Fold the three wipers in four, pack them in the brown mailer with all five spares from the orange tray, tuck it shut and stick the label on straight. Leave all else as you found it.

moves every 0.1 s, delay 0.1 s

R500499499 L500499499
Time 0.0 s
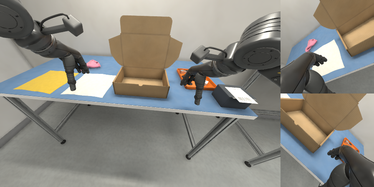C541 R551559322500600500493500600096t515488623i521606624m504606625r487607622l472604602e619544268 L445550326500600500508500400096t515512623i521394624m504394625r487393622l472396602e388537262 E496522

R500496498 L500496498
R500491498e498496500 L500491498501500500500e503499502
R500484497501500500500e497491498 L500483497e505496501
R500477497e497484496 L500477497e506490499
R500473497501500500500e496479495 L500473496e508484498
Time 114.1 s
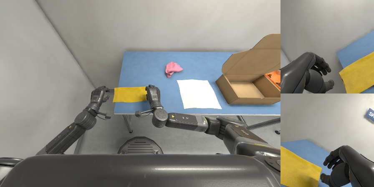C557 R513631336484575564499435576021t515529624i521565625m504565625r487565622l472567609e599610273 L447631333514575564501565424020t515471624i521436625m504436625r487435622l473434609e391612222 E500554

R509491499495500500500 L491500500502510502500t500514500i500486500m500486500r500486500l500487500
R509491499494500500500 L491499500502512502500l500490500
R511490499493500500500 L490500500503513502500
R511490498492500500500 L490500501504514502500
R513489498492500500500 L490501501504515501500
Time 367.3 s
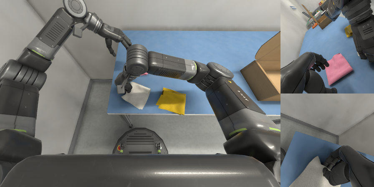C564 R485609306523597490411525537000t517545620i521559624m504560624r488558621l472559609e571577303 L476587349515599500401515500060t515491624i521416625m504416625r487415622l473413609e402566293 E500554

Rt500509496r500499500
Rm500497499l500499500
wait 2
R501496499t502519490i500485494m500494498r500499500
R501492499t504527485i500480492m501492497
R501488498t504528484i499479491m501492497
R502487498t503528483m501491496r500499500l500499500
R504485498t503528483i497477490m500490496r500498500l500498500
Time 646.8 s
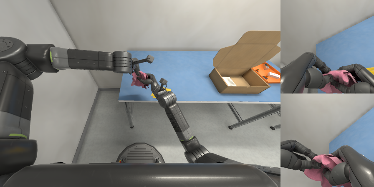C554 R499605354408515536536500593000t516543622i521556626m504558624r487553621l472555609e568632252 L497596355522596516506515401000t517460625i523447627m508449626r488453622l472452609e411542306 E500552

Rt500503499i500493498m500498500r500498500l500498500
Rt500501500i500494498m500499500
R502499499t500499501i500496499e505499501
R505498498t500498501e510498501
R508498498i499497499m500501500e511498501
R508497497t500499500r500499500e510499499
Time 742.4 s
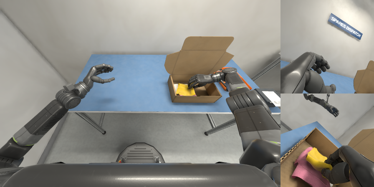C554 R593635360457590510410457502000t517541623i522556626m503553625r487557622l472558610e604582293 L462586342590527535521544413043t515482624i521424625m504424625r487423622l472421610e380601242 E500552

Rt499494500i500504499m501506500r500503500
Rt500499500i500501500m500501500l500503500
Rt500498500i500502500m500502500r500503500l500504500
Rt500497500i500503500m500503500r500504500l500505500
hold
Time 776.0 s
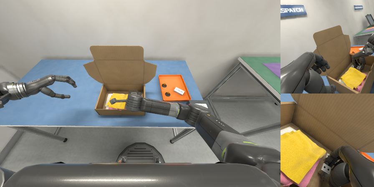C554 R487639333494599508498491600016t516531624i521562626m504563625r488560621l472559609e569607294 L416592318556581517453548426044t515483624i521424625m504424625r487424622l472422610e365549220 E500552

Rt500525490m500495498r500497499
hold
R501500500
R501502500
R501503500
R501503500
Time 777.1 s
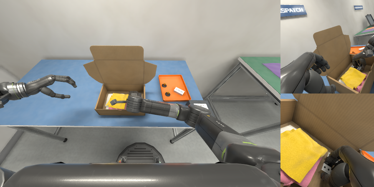C554 R487641333494599509498491600016t515531624i521562626m504563625r487561621l472559609e569608293 L416592318556581517453548426044t515483624i521424625m504424625r487424622l472422610e365549220 E500552

R501499500
hold
hold
hold
hold
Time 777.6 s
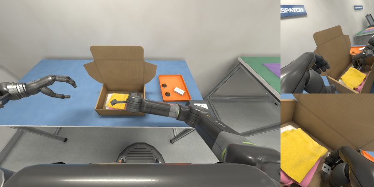C554 R487641333494599509498491600016t515531624i521562626m504563625r487561621l472559609e569608293 L416592318556581517453548426044t515483624i521424625m504424625r487424622l472422610e365549220 E500552

hold
Rt500519494i499487496m500496499
Rt500507499i500496499m500499500r500499500
Rt500499500i500501500m500501500r500501500l500501500
Rt500499500i500501500m500501500r500502500l500502500
Rt500499500i500502500m500502500r500502500l500503500
Rt500498500i500502500m500503500r500503500l500503500
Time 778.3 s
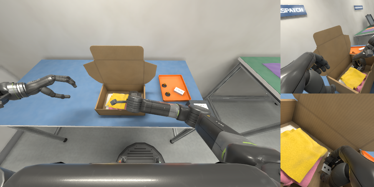C554 R487641333494599509498491600020t515529625i521564626m504564626r487562622l472560609e569608293 L416592318556581517453548426044t515483624i521424625m504424625r487424622l472422610e365549220 E500552

Rt500496499i500506499m500506499r500506500l500507500
Ri500504499l500509500
Rt500498500m500503500
hold
hold
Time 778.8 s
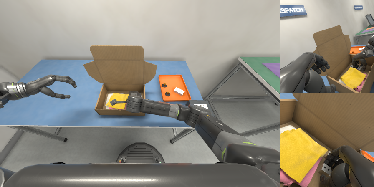C554 R487641333494599509498491600029t515525624i521569625m504570625r487568622l472569609e569608293 L416592318556581517453548426044t515483624i521424625m504424625r487424622l472422610e365549220 E500552

R501497500i500499500
R501494500
Rm500499500
hold
hold
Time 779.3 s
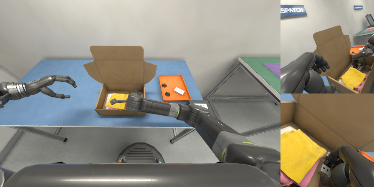C554 R487640333494599509498491600029t515525624i521568625m504569625r487569622l472570609e569607293 L416592318556581517453548426044t515483624i521424625m504424625r487424622l472422610e365549220 E500552

R501489500m500499500
R501479500
R501470501
R501466500
R504460501500498500500e498483514
R508457501499495500500t500499500i500501500m500501500r500501500l500501500
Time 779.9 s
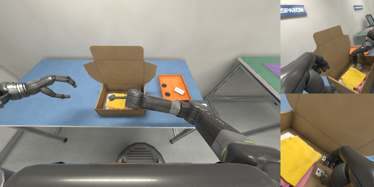C554 R487630333493599509498491600028t515525624i521568625m504568625r487569622l472570609e568605296 L416592318556581517453548426044t515483624i521424625m504424625r487424622l472422610e365549220 E500552

R514463503499492499500
R520473503499490499500
R532483504499487499500
R542488504499484499500
R553491505499481499500
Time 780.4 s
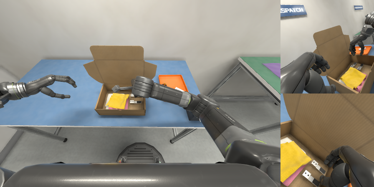C554 R493615334494600507487492599030t515524624i521569625m504569625r487570622l472571609e576597300 L416592318556581517453548426044t515483624i521424625m504424625r487424622l472422610e365549219 E500552

R557494506499480499500e567482476
R556498508499480499500
R554500510499481498500
R550505513499482498500
R549508517499482498500
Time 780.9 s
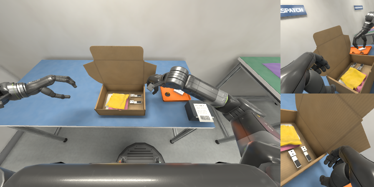C554 R520612337495600503453495588030t515524624i521569625m504569625r487570622l472571609e606589288 L416592318556581517453548426044t515483624i521424625m504424625r487424622l472422610e365549220 E500552

R546512519499483498500
R543513519500485498500
R536515517500488498500
R531517516500489498500
R525521514499491498500
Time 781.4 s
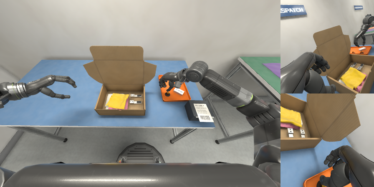C554 R542618346498600501431498572030t515524624i521569625m504569625r487570622l472571609e619583278 L415592318556581517453548426044t515483624i521424625m504424625r487424622l472422610e365549220 E500552

R520525511499493499500
R516527510499495499500
R512525508500496499500
R507515505500497499500
hold
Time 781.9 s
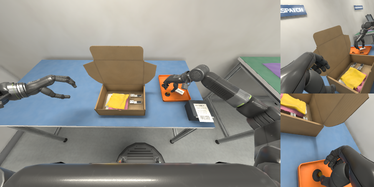C554 R551628351500600500423500564030t515524624i521569625m504569625r487570622l472571609e619585277 L415592318556581517453548426044t515483624i521424625m504424625r487424622l472422610e365549220 E500552

R501500500
hold
hold
R501500500500495501500t500501500i500499500m500499500r500499500
R502501500500489501500
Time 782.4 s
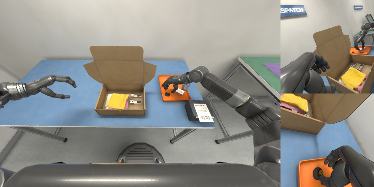C554 R552631352501600500422500563030t515524624i521569625m504569625r487570622l472571609e618585277 L415592318556581517453548426044t515483624i521424625m504424625r487424622l472422610e365549220 E500552

R502503501500484501500
R502505501500481500500
R501508500500480500500
R501510500500480500500
R502512500500482500500
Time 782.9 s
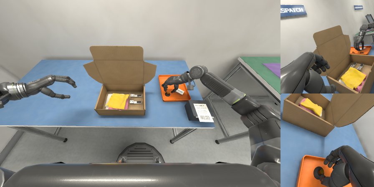C554 R552634352500600500407500537028t515525624i521568625m504568625r487569622l472571609e616586279 L415592318556581517453548426044t515483624i521424625m504424625r487424622l472422610e365549220 E500552

R501512500500483500500
R501512500500486500500
R500511500500490500500
R501507500500494500500
hold
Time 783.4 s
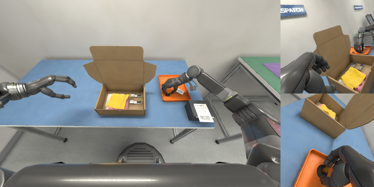C554 R552640352500600500401500514028t515525624i521568625m504568625r487569622l472571609e611589283 L415592318556581517453548426044t515483624i521424625m504424625r487424622l472422610e365549220 E500552

R501500500
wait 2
Rt500505500i500496500m500495500r500495500l501495500
hold
Rt500505500i500495500m500495500r500495500l500495500
Rt500505500i500495500m500495500r500495500l500495500
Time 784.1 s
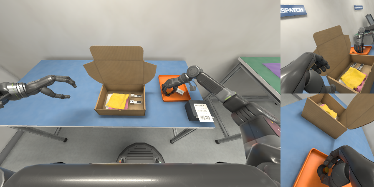C554 R552640352500600500401500513021t515528624i521565625m504565625r487565622l473568609e611589284 L415592318556581517453548426044t515483624i521424625m504424625r487424622l472422610e365549220 E500552

Rt500504500i500495500m500495500r500495500l500495500
Rt500505500i500495500m500498500r500495500l500494500
Rt500500499i500495500m500501500r500495500l500494500
Ri500495500r500494500l500494500
Rt500506498i500498499m500498499r500496500
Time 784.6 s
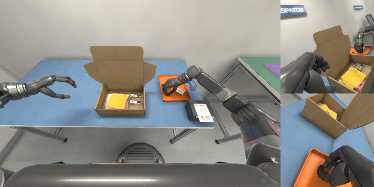C554 R552640352500600500401500513013t515532625i521559626m504561626r487558622l472559609e611589284 L416592318556581517453548426044t515483624i521424625m504424625r487424622l472422610e365549220 E500552

Rt501513497i500496498m500496499
hold
Rt501510498
Rt501510497i499495498m500495498
Rt501511497i499494498
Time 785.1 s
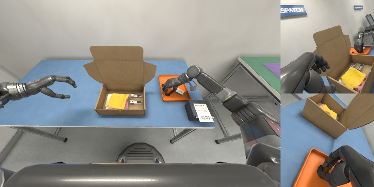C554 R553640352500600500401500513010t515535624i522558625m504561626r487554622l472555609e611589284 L415592318556581517453548426044t515483624i521424625m504424625r487424622l472422610e365549220 E500552

Rt502513496i499493497m501494497
Rt502515495i499492497
Rt502516495i499491497m501494498
R501499500
R501491499e504493501
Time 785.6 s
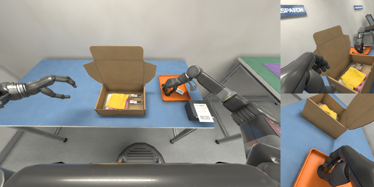C554 R552640352500600500401500513009t515535624i521558625m504561625r487554622l472555609e611589284 L415592318556581517453548426044t515483624i521424625m504424625r487424622l472422610e365549220 E500552

R501482499
R501474499
R500472497
R496472494
R490473489
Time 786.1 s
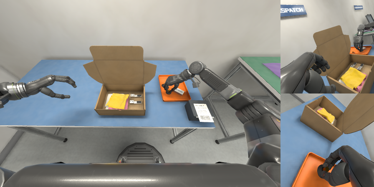C554 R553633352500600500401500513008t515536624i521559626m504560625r487554622l472555609e613585284 L415592318556581517453548426044t515483624i521424625m504424625r487424622l472422610e365549219 E500552

R481474482499499500500
R474476476
R468479473500498500500
R465482473t501513495i500489496m500494497
R463485474501498499500
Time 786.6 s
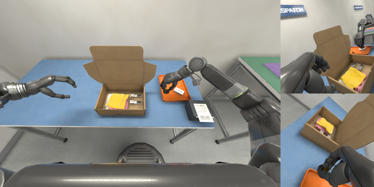C554 R543620342500600500401500512008t515536624i521559626m504560625r487554622l472555609e615582284 L415592318556581517453548426044t515483624i521424625m504424625r487424622l472422610e365549220 E500552

R462487475
R459488476501498498500t501514495m500494498e487498515
R457490477502498498500
R456492478502498498500
R456494479502499498500
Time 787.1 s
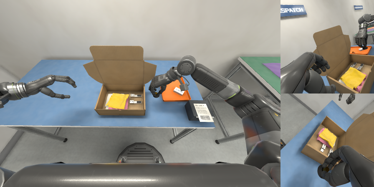C554 R523613330503600502400503509007t515536624i522557625m504559625r487554622l472555609e609582290 L416592318556581517453548426044t515483624i521424625m504424625r487424622l472422610e365549220 E500552

R455497482
R454501485
R453507488
R454512490
R464517492
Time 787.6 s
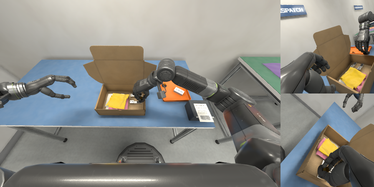C554 R500613322505600504400505508007t515536624i522557625m503559625r487554622l472555609e594585299 L416592318556581517453548426044t515483624i521424625m504424625r487424622l472422610e365549220 E500552

R478520494
R490527496
R496534497
R500535499
R500533499
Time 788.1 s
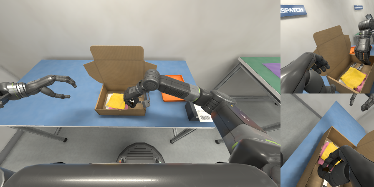C554 R489625319505600504400505508007t515536624i522557625m503559625r487554622l472555609e585591300 L416592318556581517453548426044t515483624i521424625m504424625r487424622l472422610e365549220 E500552

R501528500
R501523500
R501514500
R501505500501500500500
hold
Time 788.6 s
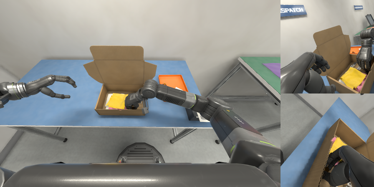C554 R489638319505600504400505508007t515536624i522557625m503559625r487554622l472555609e585597296 L416592318556581517453548426044t515483624i521424625m504424625r487424622l472422610e365549220 E500552

hold
hold
R501500500t502514496i498489496m501493497
R501502500
R501504500
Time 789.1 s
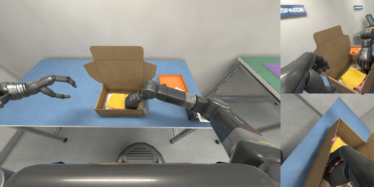C554 R489639319505600505400505508007t515536624i521557625m504559625r487554622l472555609e585597296 L416592318556581517453548426044t515483624i521424625m504424625r487424622l472422610e365549220 E500552

R501504500
R501503500
R501502500
R501499500
hold
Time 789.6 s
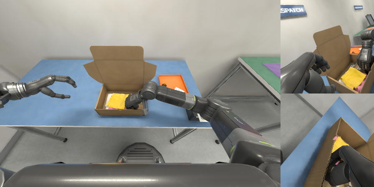C554 R489640319505600505400505508007t515535625i521556625m504558625r487554622l472555609e585598296 L416592318556581517453548426044t515483624i521424625m504424625r487424622l472422610e365549220 E500552

hold
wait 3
Rt501510497i500494498m500497499
Rt500502500i500499500m500499500
Rt500499500i500501500m500501500r500501500l500501500
Rt500499500i500501500m500502500r500502500l500502500
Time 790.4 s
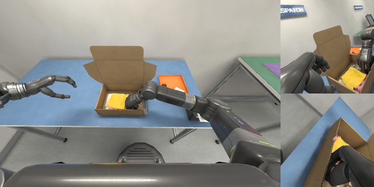C554 R489640319505600505400505508008t515534625i521557625m504558625r487554622l472555609e585598296 L416592318556581517453548426044t515483624i521424625m504424625r487424622l472422610e365549220 E500552

Rt500498500i500502500m500502500r500503500l500503500
Rt500498500i500503500m500503500r500503500l500503500
Rt500495500i500506500m500506500r500509500l500507500
Rm500504500r500509500l500507500
Ri500504500r500507500l500508500
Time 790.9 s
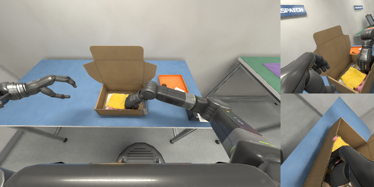C554 R489640319505600505400505508016t515531625i521561626m504563625r487559622l472560609e585598296 L416592318556581517453548426044t515483624i521424625m504424625r487424622l472422610e365549220 E500552

hold
hold
hold
R501498500
R501496500
R501494500
